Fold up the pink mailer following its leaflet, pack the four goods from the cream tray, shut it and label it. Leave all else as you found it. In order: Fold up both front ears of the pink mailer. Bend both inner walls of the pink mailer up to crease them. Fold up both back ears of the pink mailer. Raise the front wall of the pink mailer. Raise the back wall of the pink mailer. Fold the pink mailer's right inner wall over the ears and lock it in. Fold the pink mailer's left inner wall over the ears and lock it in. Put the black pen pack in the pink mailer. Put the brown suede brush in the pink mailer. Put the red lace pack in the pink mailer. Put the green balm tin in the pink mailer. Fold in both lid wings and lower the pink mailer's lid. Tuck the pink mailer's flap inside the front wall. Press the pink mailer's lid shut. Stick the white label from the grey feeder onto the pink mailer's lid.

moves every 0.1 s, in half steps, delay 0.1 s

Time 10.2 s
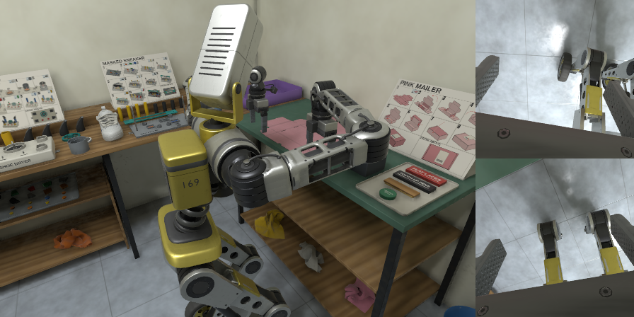C529 R560630479500600500535500406110e570585408 L511630541500600500535500406110e444590565

hold
R500496500 L500496500
R500484500e500484500 L500484500e500484500
R500468500e500466500 L500468500e500466500
R500454500e500456500 L500454500e500456500
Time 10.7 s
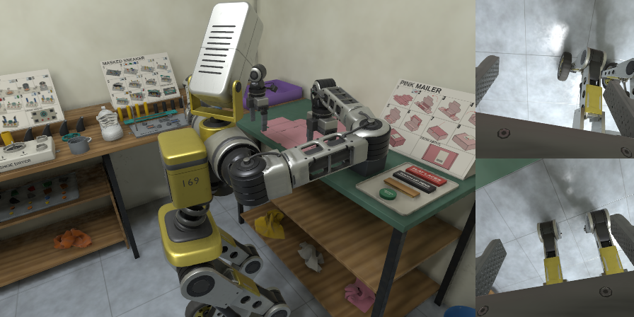C529 R560627479500600500535500406110e570584408 L511627541500600500535500406110e444589565

R500446500e498452500 L500446500e502454500
R500454500e498458500 L500456500e502460500
R500466500e500468500 L500468500e500468500
R500470500e500470500 L500468500e500468500
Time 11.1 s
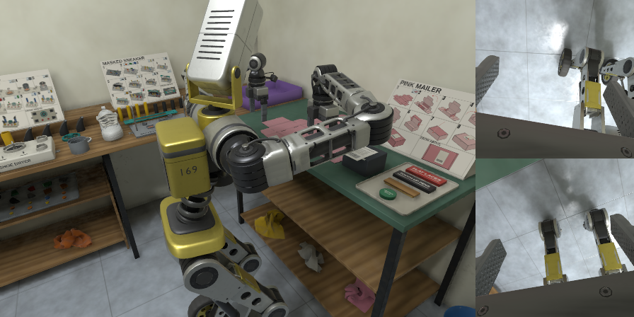C529 R560617479500600500535500406110e570574408 L511617541500600500535500406110e445580565

R500470500e500468500 L500468500e500468500
R500468500e500468500 L500468500e500468500
R500470500e500468500 L500470500e500468500
R500470500e500468500 L500470500e500468500
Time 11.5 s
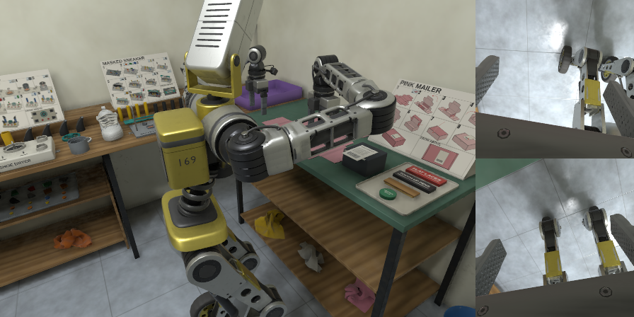C529 R560610479500600500535500406110e570567408 L511610541500600500535500406110e445572565

R500472500e502470500 L500472500e500468500
R500480500e502474500 L500480500e498472500
hold
L500500500
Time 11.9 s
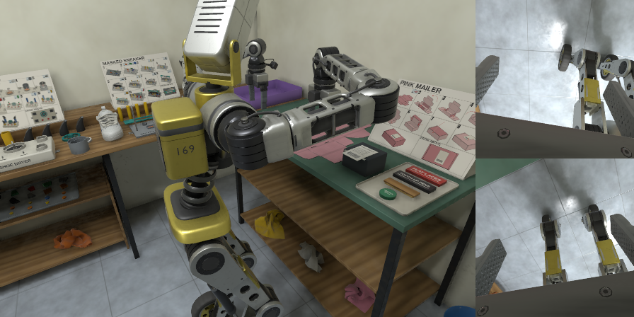C529 R560605479500600500535500406110e570560408 L511604541500600500535500406110e445566565

hold
hold
hold
B500500501
B500500506
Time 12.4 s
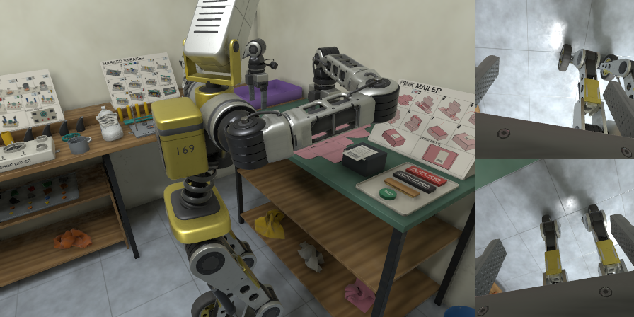C529 R560605479500600500535500406110e570560408 L511605541500600500535500406110e444565565

B501500513
B501500521
R498500502 B502500528
L498500500 B502500535
